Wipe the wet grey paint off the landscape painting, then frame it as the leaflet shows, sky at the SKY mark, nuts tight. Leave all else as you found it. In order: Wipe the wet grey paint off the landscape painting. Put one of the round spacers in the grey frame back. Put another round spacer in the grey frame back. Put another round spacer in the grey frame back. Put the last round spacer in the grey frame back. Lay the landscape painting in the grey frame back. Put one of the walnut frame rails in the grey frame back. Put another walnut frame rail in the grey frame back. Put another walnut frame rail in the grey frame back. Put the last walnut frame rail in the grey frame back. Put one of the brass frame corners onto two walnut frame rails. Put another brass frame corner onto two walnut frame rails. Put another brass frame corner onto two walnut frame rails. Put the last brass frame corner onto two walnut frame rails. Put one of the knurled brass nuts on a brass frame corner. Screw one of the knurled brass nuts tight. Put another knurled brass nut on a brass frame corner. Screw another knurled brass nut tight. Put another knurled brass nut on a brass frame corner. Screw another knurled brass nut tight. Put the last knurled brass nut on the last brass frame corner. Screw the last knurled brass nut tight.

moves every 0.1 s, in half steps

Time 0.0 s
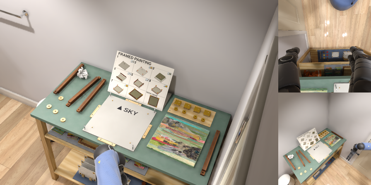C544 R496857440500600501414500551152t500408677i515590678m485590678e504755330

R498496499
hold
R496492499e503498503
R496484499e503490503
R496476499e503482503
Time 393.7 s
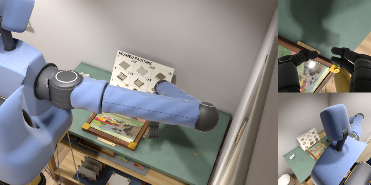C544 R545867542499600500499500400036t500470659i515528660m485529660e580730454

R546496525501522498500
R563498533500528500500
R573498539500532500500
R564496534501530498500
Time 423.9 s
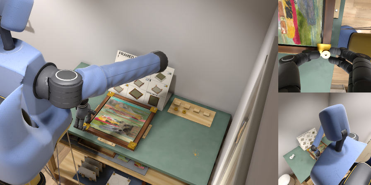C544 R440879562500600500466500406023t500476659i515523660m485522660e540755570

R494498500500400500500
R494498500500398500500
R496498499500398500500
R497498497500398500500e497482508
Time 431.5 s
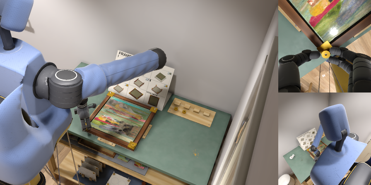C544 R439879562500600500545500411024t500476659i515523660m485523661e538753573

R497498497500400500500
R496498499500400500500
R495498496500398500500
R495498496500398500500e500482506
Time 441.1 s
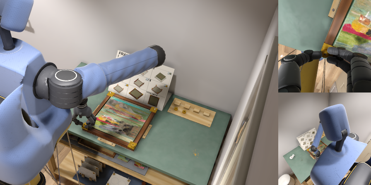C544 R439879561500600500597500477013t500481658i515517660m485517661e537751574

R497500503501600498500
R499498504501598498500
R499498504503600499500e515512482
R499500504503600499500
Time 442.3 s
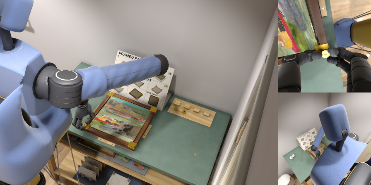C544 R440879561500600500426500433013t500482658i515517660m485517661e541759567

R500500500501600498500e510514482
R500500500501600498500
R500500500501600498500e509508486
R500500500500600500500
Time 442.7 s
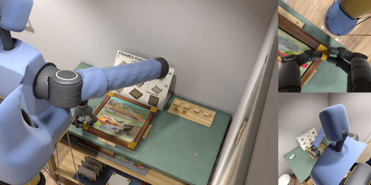C544 R440879561500600500400500499013t500482658i515517660m485518661e542762565

R498500499500600500500
R498500499501600498500e508510488
R498500499501600498500
R498500499501600498500
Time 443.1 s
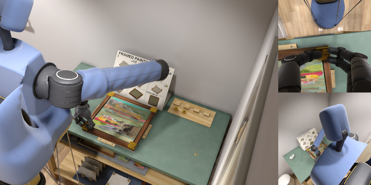C544 R440879561500600500424500565013t500482658i515517660m485517660e543764563

R498500499500600500500e510508482
R498500499500594500500e507498492
R498500499500576500500e500476511
R499500502501554498500t500505499m500489495e502476513
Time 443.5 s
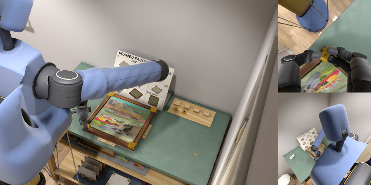C544 R439879560500600500478500598013t500481658i515514660m485519661e542764564

R502500501501528498500
R502500501500510500500i500498498m500489494
hold
hold
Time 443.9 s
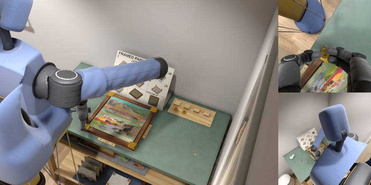C544 R439879561500600500491500600013t500481659i515513659m485519661e541762565

Rt500504498i500499499m500493496
Rt500501500i500499500m500498499
Rt500499500i500501500m500501500
Rt500497500i500503500m500503500
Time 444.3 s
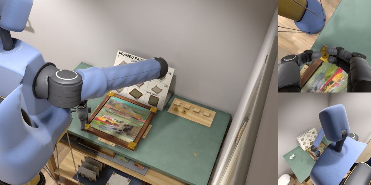C544 R439879561500600500491500600013t500481658i515513659m485519661e541762565

Rt500496500i500505500m500504500
Rt500495500i500505500m500504500
Rt500498500i500506501
Rt500499500
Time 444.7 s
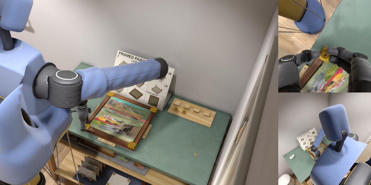C544 R439880560500600500491500600021t500476658i515516657m485524661e542763565

Ri500506502
Ri500506502
R502498501500494500500
R502498501500476500500i500505502e508488496
R504498501500454500500i500505502
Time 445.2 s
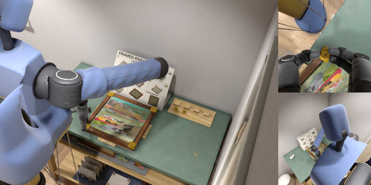C544 R440880561500600500480500598023t500476659i515520659m485524661e542762565

R504498501500428500500i500505502
R499498497500410500500i500502501m500499500
R498496499500402500500m500499499e503484503
R497496501500400500500
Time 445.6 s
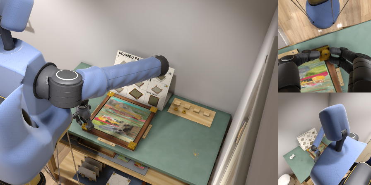C544 R441880561500600500425500566025t500476659i515523660m485523661e542760566

R497498501500400500500e502482505
R497498501500402500500
R499498502500402500500
R499498502500400500500e501482503
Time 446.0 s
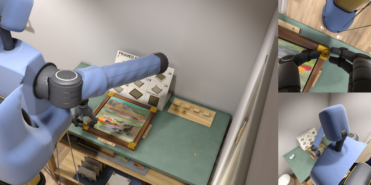C544 R441880561500600500400500501024t500476659i515523660m485523660e541757568

R497498501500400500500
R495498502500400500500
R496498501500402500500
R496498501500402500500e497484508
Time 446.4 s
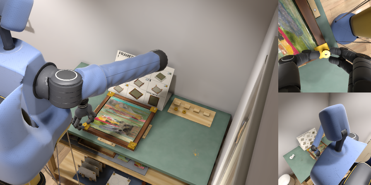C544 R440880562500600500424500435024t500476659i515523660m485523660e540754570

R496498501500400500500
R496498501500400500500
R496496501500402500500e497480508
R496498501500408500500
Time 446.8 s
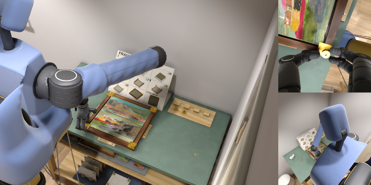C544 R440879562500600500486500401024t500476659i515523660m485523660e538751574

R496498501500428500500
R497498497500452500500t500505500i500495500m500495500
R497496497500476500500
R496498499i500495500m500495500
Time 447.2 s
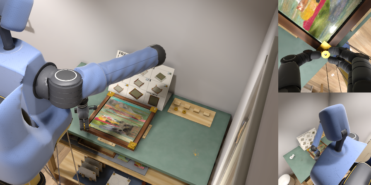C544 R440879562500600500517500401017t500480659i515519660m485520660e537749575

Rt500503500i500495500m500500499
Rt500503500i500499500m500501500
Rt500502498i500497498m500496498
Rt500506495i500492496m500491497
Rt500509493i500489494m500489495
R497498501501506498500t500510494i500488494m500488495
R497498501501518498500t500511494
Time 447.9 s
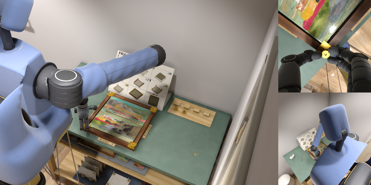C544 R440880562500600500515500401014t500482657i515518660m485519660e537749575

R497498501500534500500
R497498501500550500500m500488494e514506486
R498498499500564500500
R497498501500574500500e509506486
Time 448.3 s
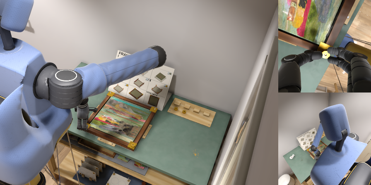C544 R440880562500600500483500402013t500483657i515516660m485520660e538751573

R496498501500578500500
R496498499501580498500t500509495m500485492
R496498499501580498500
R496498501501576498500t500512494i500493496m500482491e510508489
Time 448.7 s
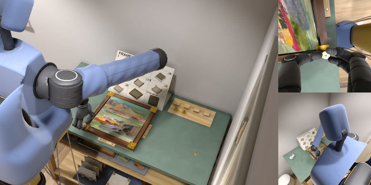C544 R441879561500600500434500425011t500483657i515511657m485521661e539753571

R496498501502566501500i500496498
R497498501500554500500
R497500503500540500500i500499500m500480490
R495500502501522498500
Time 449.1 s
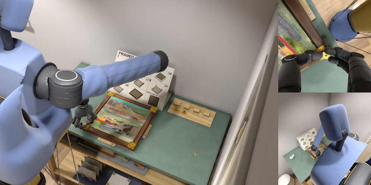C544 R441879561500600500411500455009t500484657i515508656m485522661e541754569

R494500504501510498500
hold
Ri500501501m500479489
R494498504t500507497m500487494
R497496503500502500500t500501499i500501500m500497499
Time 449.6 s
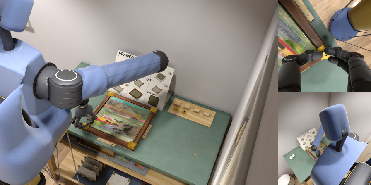C544 R441879561500600500409500458008t500483657i515507657m485522662e541755570

R499486502500500500500t500499500m500501500
R501468503501498498500t500497500i500503500m500503500
R513454505501496498500t500495500i500504499m500504499e516454497
R531456507500490500500t500492500i500511501m500507499
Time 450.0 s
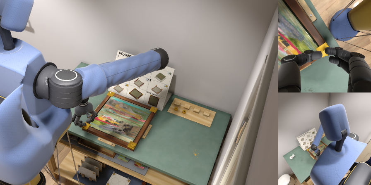C544 R442874562500600501410501456013t500481657i515510657m485524662e541750570

R557464512498482499500t500489501i500517502m500508499
R586474520498474499500t500491502i500515503m500504499
R606480525500468500500i500510502m500500499e588444391
R615484528500464500500t500498500
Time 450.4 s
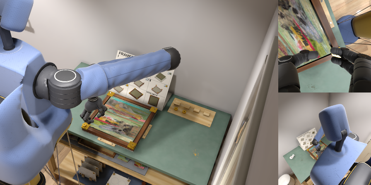C544 R459868566500600500419500441035t500471659i515526659m485530660e556739555

R610486526500464500500i500502501
R588490521500472500500
R564494516501478498500
R543498511501484498500i500501500
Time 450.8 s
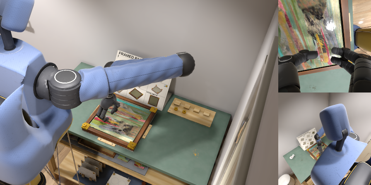C544 R479867571500600500434500425036t500470658i515528660m485529660e568732537

R540498512501486498500e520484461
R557496514500482500500e523480447
R576496519500476500500e525478437
R593498520500472500500e529480425
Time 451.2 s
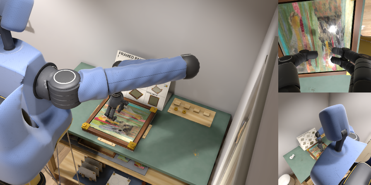C544 R491867574500600500445500416036t500470658i515529660m485529660e572728528

R590498521501472498500e525480437
R569496516501478498500
R548496513500484500500
R541496510500486500500
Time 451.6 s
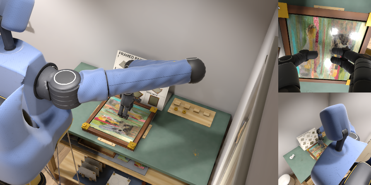C544 R507867578500600500460500408036t500470658i515529660m485529660e576724518

R550496514501484498500
R574498518501476498500
R592498522500470500500
R590496521500472500500e511510451
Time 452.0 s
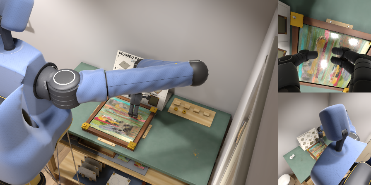C544 R522866582500600500476500403036t500470658i515529660m485529660e578723511

R575496516501476498500
R549498511501484498500
R538496512501488498500
R547496512501484498500
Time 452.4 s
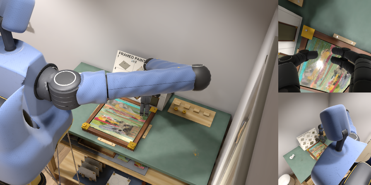C544 R535866585500600500489500401036t500470658i515529660m485529660e579724506

R568496518500478500500
R590496521500472500500
R594498521500470500500
R579496517501476498500e500490500
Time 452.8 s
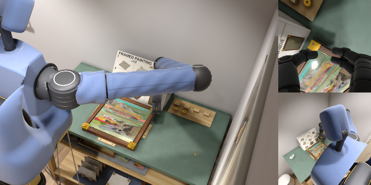C544 R552866590500600499508500400036t500470658i515529660m485529660e579722503

R557496514501482498500
R540494512503486499500
R541498510503484499500e501510496
R565500515501480498500
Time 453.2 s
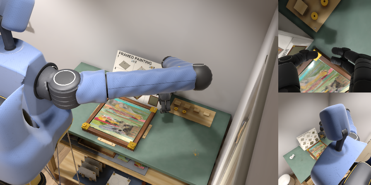C544 R563866593500600500521500402036t500470658i515529660m485529660e579721503

R584506519500474500500e499522510
R593510525500470500500e497522520
R592516522501470498500
R584516521501474498500
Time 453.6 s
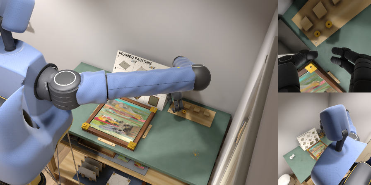C544 R582869598499600500540500408036t500470658i515529660m485529660e579724506

R571514517501478498500
R557512512501482498500
R545510512501484498500
R533512510501488498500
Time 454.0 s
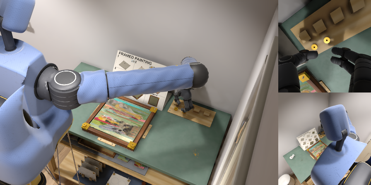C544 R595873601499600500553500415036t500470658i515529660m485529660e577726512

R521516505501492498500
R511520500
R503516499
hold
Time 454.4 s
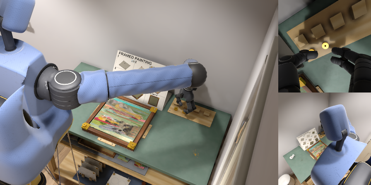C544 R599877602500600499556500417036t500470658i515529660m485529660e576728515

R497498501
R498496499
hold
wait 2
R501510503
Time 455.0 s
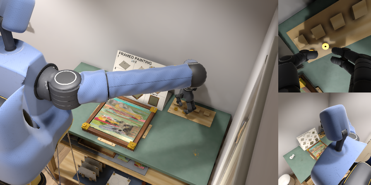C544 R599877602500600500556500417036t500470658i515529660m485529660e576728515

R505524504
R507532505
R507530505
R504526506
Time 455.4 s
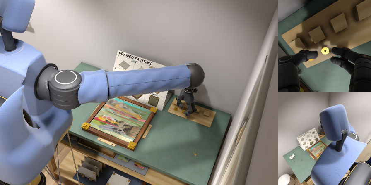C544 R601884603500600500556500417036t500470658i515529660m485529660e575732518

R501522503
R499516497
R499512497
R497508497t500500501
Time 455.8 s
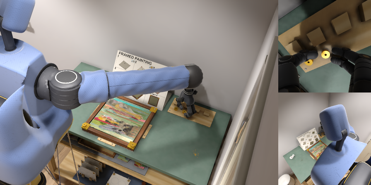C544 R602888604500600500556500417036t500470658i515529660m485529660e574735520

hold
Rt500508501i500492500m500492500
R499502502t500511501i500488500m500488500
Rt500511500i500488500m500488500
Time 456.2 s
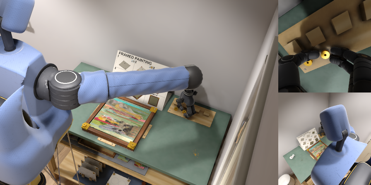C544 R602889604500600501556501417024t500477659i515523660m485523660e574736520

Rt500508500i500495500m500495500
Rt500494500i500495500m500501500
Rt500495499i500499499m500498499
Rt500498498i500498498m500496498
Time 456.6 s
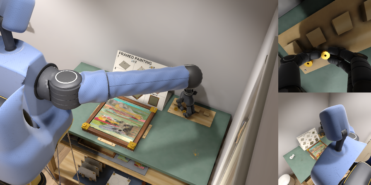C544 R602889604500600500556500417018t500477659i515516660m485519660e574736520

Rt500502499i500498499m500495499
Rt500503499
Rt500501500m500498500
Rt500502500
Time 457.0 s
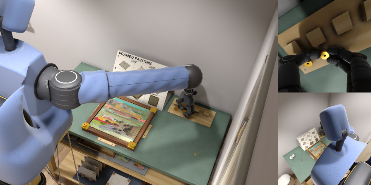C544 R602889604500600500556500417015t500478658i515515659m485516660e574736520

Ri500499500m500498499
hold
R496488499t500502499i500498500m500497499
R494472498500498500500t500503499
R488456498500496500500e501476496
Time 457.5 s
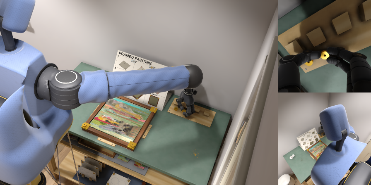C544 R601887604500600500556500417014t500478658i515514660m485516660e574734519

R478448496500494500500i500498499m500497499
R456444497500488500500
R427444495500478500500m500496499
R403440497500470500500t500503499
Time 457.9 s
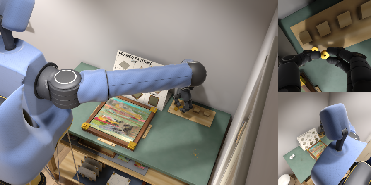C544 R593876603501600500564500423014t500479658i515514660m485516660e576726515

R386446498500464500500i500497499
R373460504499460502500t500504498m500496498
R368478508497458501500e494502517
R366490514497458501500e492516529
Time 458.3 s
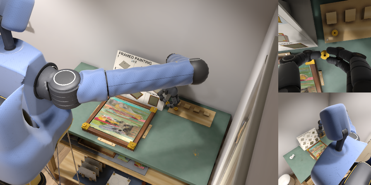C544 R568868604501600501582499443013t500479658i515514660m485516660e577721513

R366496518499456502500e489512543
R365496520499456502500e484500552
R368498519499456502500
R367494523499456502500
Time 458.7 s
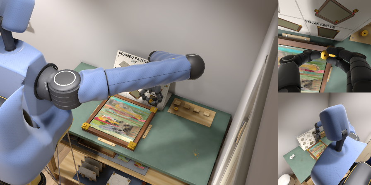C544 R541868607501600500596499472013t500479658i515514660m485516660e574722523

R368496525500454500500
R369498528500454500500
R373498529499456502500e462500584
R379498531499458502500
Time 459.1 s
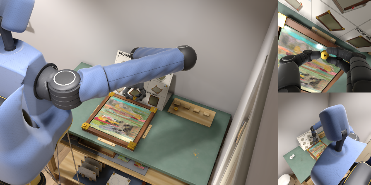C544 R514868613501600500600499505013t500479658i515514660m485516660e566722540

R389498533499462502500
R400500530500464500500
R415498531500468500500
R429498528499474502500
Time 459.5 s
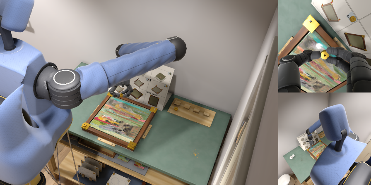C544 R493869619501600500595499531013t500479658i515514660m485516660e556723557

R442498526499480502500
R455500520502484501500e469502540
R463502514502486501500e478502532
R475508510500490500500
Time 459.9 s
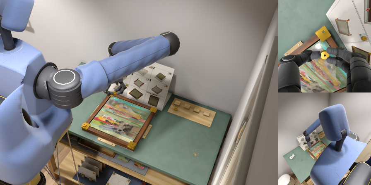C544 R483869624500600500590500543013t500479658i515514660m485516660e550723565

R485514505
R493512502
R496506499502500501500
hold
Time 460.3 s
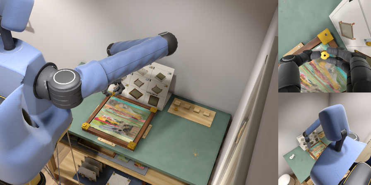C544 R481872625500600500589500545013t500479658i515514660m485516660e549725567

R498496499
hold
hold
hold
hold
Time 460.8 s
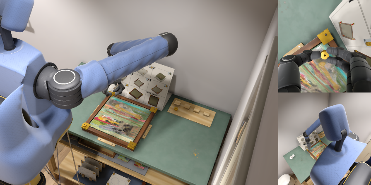C544 R481872625500600501589500545013t500479658i515514660m485516660e549725567

R490502516
R482508534
R476510544
R476510544
